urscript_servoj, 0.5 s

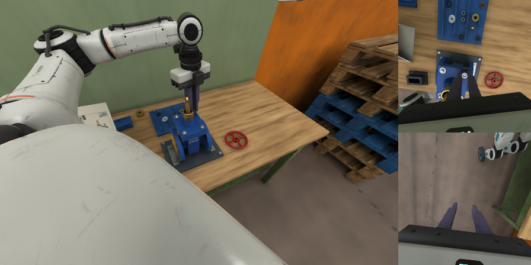R joints -8 125 1 72 125 -93 9, 382 -588 1127, 0 0 -100, 40 92 0, 45. L joints 99 66 -91 104 96 -97 -59, 437 343 990, 0 0 -100, 99 -14 0, 16. Torso joints 363. Base. Head 40 49. Camera 130 50 1330, 50 43 -75, 64 -76 0
servoj([-0.1453, 2.1786, 0.0094, 1.2482, 2.1902, -1.6151, 0.1545]) # right
rq_move(164) # right
servoj([1.7365, 1.1443, -1.5817, 1.8190, 1.6756, -1.6919, -1.0330]) # left
rq_move(223) # left
set_torso([0.363])
set_base([0.000, 0.000, 0.0000])
set_head([0.7004, 0.8501])

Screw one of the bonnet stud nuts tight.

servoj([-0.1440, 2.1789, 0.0089, 1.2493, 2.1900, -1.6153, 0.1551]) # right
servoj([1.6953, 1.1449, -1.5302, 1.8238, 1.6589, -1.7091, -2.0996]) # left
rq_move(232) # left
